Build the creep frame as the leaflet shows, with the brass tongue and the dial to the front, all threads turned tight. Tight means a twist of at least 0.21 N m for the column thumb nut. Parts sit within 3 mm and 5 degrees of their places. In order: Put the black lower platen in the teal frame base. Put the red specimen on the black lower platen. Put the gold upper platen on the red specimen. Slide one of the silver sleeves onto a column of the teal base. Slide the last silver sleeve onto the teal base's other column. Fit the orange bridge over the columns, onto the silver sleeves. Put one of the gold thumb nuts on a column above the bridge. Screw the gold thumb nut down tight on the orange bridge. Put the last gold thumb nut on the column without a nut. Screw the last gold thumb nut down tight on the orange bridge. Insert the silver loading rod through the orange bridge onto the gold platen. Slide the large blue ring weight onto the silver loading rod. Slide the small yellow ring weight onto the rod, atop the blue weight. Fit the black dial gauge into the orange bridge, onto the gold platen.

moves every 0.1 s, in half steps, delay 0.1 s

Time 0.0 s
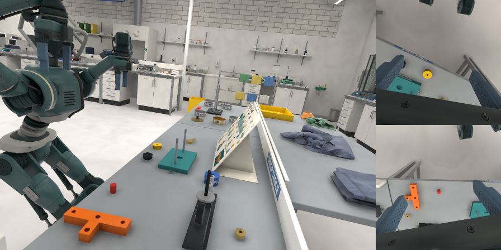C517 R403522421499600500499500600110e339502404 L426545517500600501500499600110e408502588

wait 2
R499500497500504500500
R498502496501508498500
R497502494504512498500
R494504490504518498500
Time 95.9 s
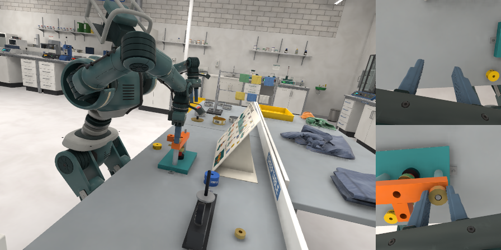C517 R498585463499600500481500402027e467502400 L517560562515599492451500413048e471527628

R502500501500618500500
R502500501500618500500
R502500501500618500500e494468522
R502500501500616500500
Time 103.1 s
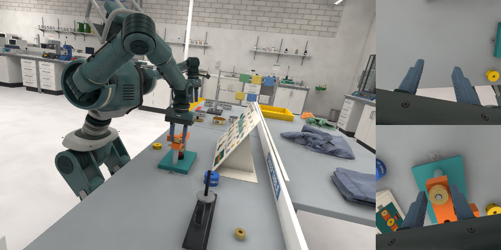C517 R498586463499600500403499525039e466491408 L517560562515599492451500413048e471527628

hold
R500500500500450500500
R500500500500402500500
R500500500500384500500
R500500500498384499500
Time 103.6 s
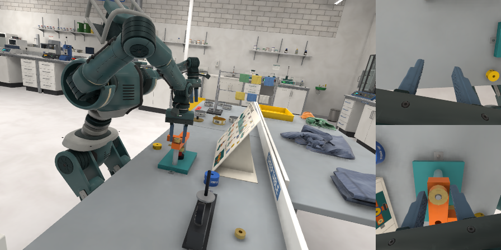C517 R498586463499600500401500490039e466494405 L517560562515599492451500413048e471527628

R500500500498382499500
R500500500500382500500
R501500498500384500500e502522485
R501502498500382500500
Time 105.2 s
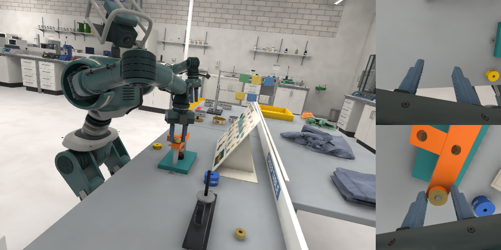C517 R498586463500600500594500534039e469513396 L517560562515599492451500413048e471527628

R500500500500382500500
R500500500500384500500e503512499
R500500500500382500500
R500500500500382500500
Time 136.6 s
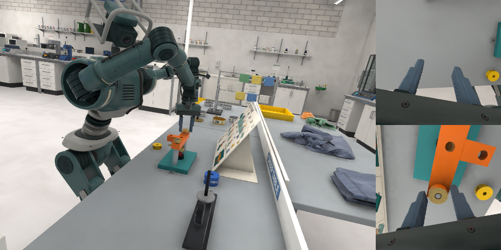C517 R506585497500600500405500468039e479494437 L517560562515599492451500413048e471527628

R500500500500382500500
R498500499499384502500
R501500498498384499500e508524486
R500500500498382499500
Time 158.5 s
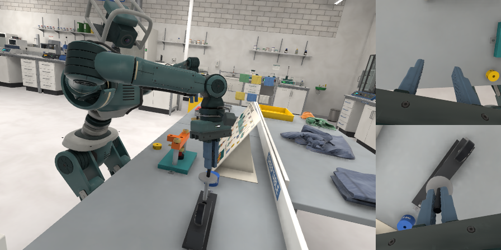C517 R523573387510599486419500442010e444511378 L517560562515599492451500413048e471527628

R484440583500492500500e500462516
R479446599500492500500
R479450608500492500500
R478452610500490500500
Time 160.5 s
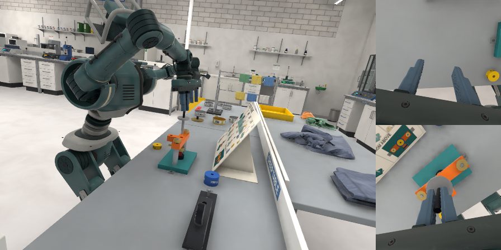C517 R503556479514599490436501423010e467486417 L517560562515599492451500413048e471527628

hold
R500500500
R500506500499500502500
R500510500
R500510500
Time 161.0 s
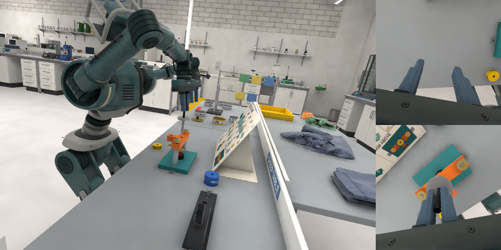C517 R503557479513599489436500423010e468487417 L517560562515599492451500413048e471527628

R500510500
R500510500
R500510500
R500510500
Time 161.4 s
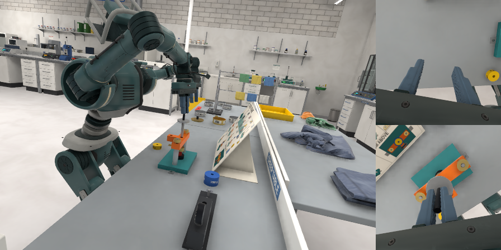C517 R503559479513599489436500423010e469488417 L517560562515599492451500413048e471527628

R500510500
R500510500
R500510500
R500510500
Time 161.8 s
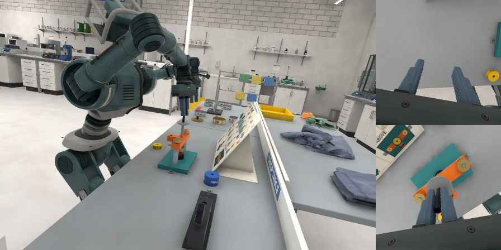C517 R503562479513599489436500423010e469488417 L517560562515599492451500413048e471527628

R500510500
R500510500
R500510500
R500510500
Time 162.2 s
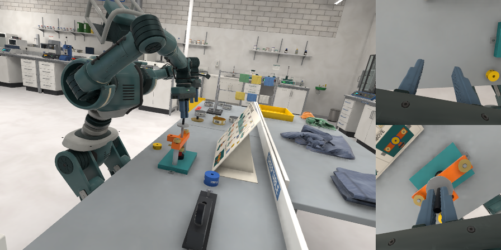C517 R503564479513599489436500423010e470489417 L517560562515599492451500413048e471527628

R500510500
R500510500
R500510500
R500510500
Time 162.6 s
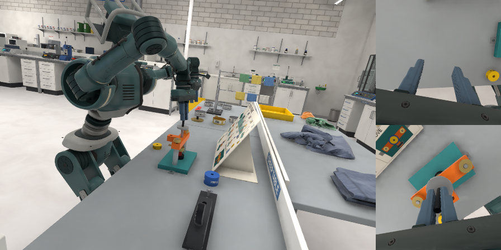C517 R503566479513599489436500423010e471490417 L517560562515599492451500413048e471527628

R500510500
R500510500
R500510500
R500510500
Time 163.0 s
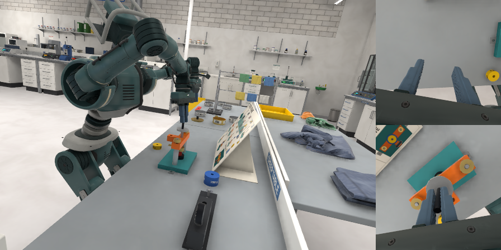C517 R503569479513599489436500423010e472491418 L517560562515599492451500413048e471527628

R500510500
R500510500
R500506500
R500498500
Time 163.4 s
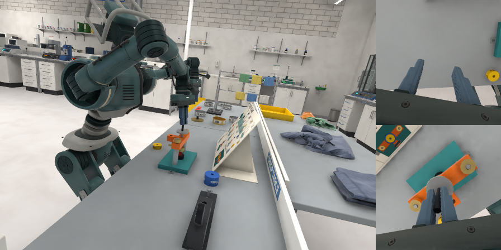C517 R503571479513599489436500423010e472492418 L517560562515599492451500413048e471527628

hold
hold
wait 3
R500500500500500500512
hold
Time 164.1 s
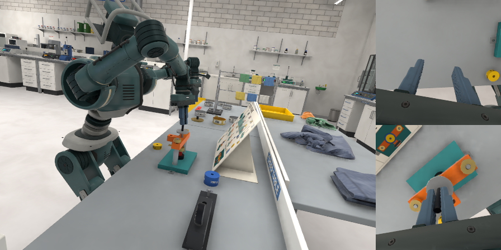C517 R503571479513599489436500423010e472492418 L517560562515599492451500413048e471527628

hold
hold
hold
hold
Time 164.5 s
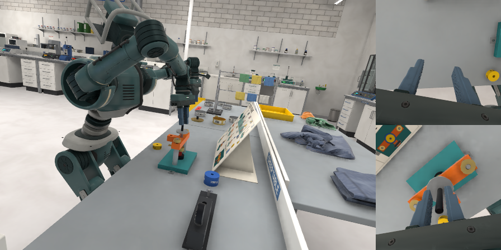C517 R503571479513599489436500423022e472492418 L517560562515599492451500413048e471527628

R500472500
R500442500
R501422498500498500500
R506426490500498500512
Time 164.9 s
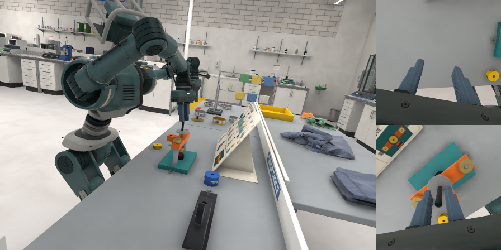C517 R503565479513599489436500423022e471490417 L517560562515599492451500413048e471527628

R529472466500494500500
R549528443499488502519
R560564428499486502500
R559580430498486499514
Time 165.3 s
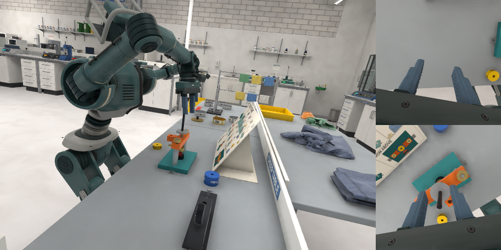C517 R509559473513599490440499420042e468491412 L517560562515599492451500413048e471527628

R559584430499488497500
R558584432501488498514
R559584430501486498500e507550472
R557582434498486499511
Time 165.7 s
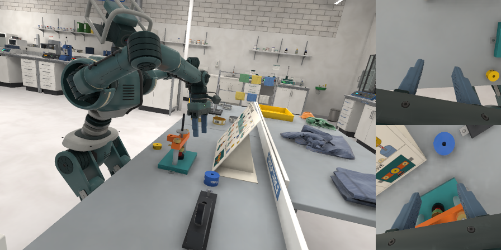C517 R522577458514599491448500414065e471503404 L517560562515599492451500413048e471527628

R551574440498488499500
R546564445501490498504
R536548458501492498500
R525534473
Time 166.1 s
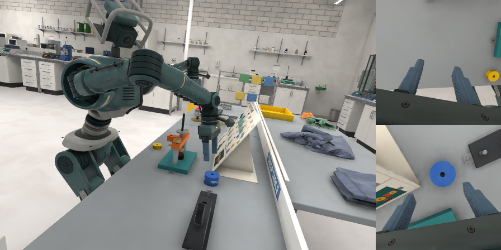C517 R533593444515599493457500410080e473513400 L517560562515599492451500413048e471527628

R512518486498498499500
hold
hold
hold
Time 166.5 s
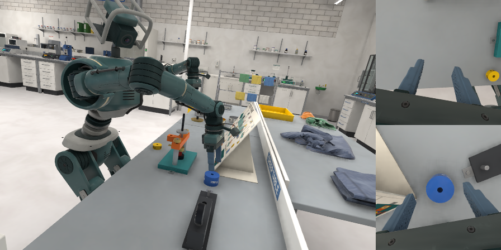C517 R536598441516598493459500409080e473517400 L517560562515599492451500413048e471527628

hold
R497522501
R495546501
R495558501
R497556501
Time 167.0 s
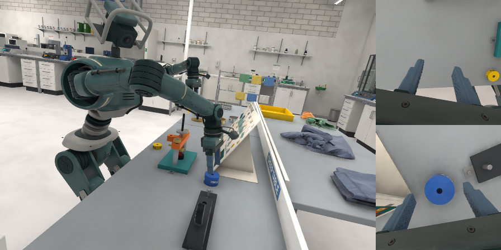C517 R536601441516598492459500409080e474519400 L517560562515599492451500413048e471527628

R500548500
R501536498
R500520500
R500506500
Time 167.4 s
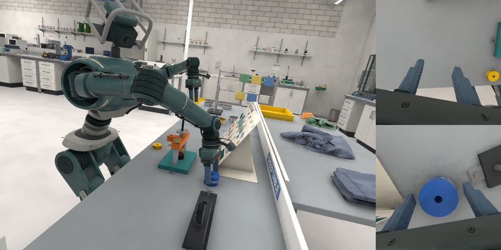C517 R535613441516598492459500409080e476525401 L517560562515599492451500413048e471527628

hold
hold
R500500500500500500463
hold
hold
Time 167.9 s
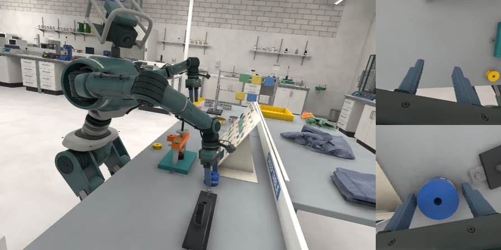C517 R535614441516598493459500409071e476525401 L517560562515599492451500413048e471527628

hold
hold
hold
R499484502
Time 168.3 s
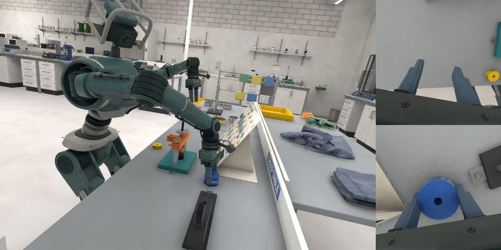C517 R535614441516598493459500409055e476525401 L517560562515599492451500413048e471527628

R495456504
R489420512e483448493
R473392523
R459386534
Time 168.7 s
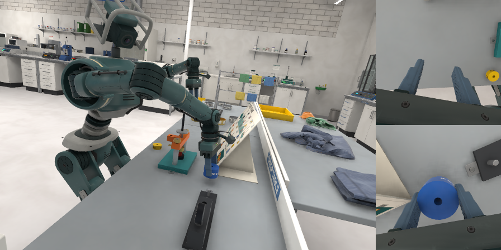C517 R533603442516598493459500409055e474520400 L517560562515599492451500413048e471527628

R451386541
R446388545
R445384547
R445388547e472438509
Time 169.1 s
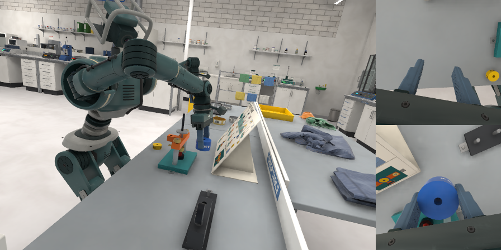C517 R523579451516598492459500409055e469506399 L517560562515599492451500413048e471527628

R446388550e473438514
R444392557e477440524
R446398566e482444531
R451420576e494452543
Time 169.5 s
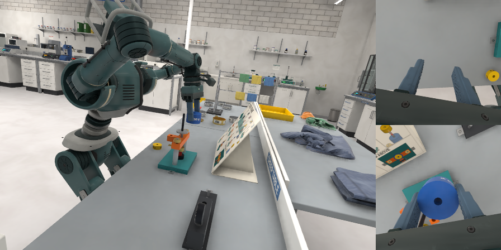C517 R511557462516598492458499409055e463494402 L517560562515599492451500413048e471527628

R460456588e509462556
R473490579e519478555
R484518551e518494536
R494522522503498499500e512502516
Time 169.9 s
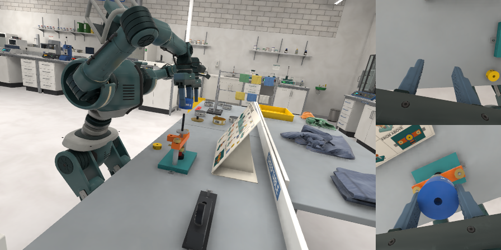C517 R503550478516598492458499409055e464486413 L517560563515599492451500413048e471527628

R499510506
hold
hold
R500496500
R500500500
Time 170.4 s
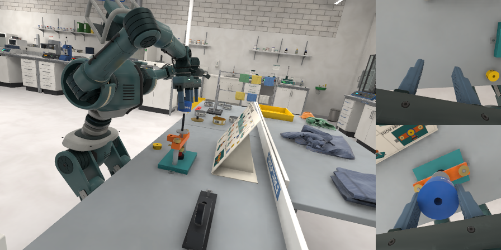C517 R503553479516598493459500409055e466486414 L517560562515599492451500413048e471527628

R500504500
R500506500
R498506499497500501500
R498506499
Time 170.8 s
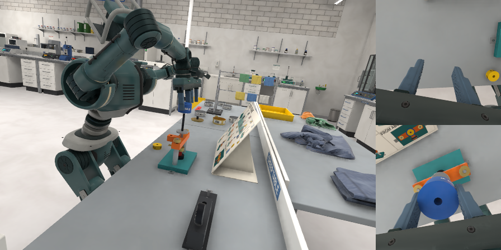C517 R503555479516598493459500409055e466487414 L517560562515599492451500413048e471527628

R499504502
R499504502
R500506500
R500506500
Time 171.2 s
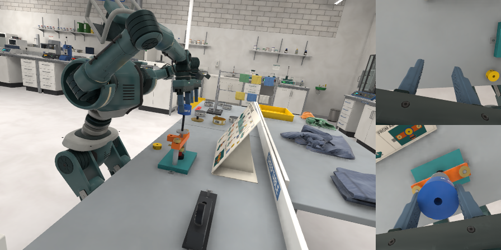C517 R503557479516598492459499409055e467487415 L517560562515599492451500413048e471527628

R500504500
hold
hold
R497496501
hold
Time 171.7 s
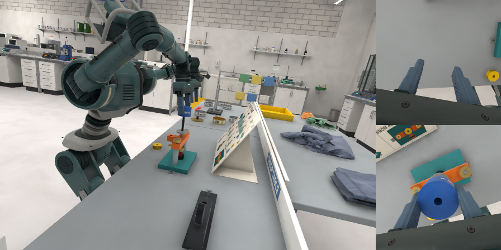C517 R503558479516598492459499409055e468488415 L517560562515599492451500413048e471527628

R500498500
R500514500
R500532500
R498544499
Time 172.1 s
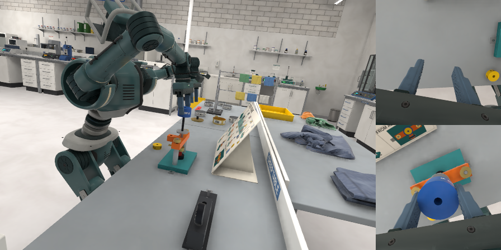C517 R503559479516598492459499409055e468488415 L517560562515599492451500413048e471527628

R500544500
R497544501
R499542502
R500532500
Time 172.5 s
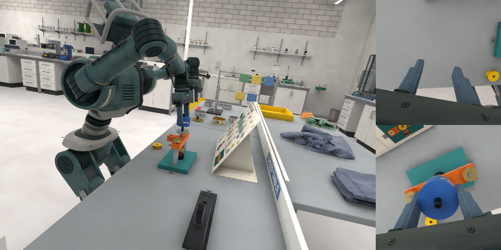C517 R503570479516598492459499409055e472492416 L517560562515599492451500413048e471527628

R498522499
hold
hold
R500498500
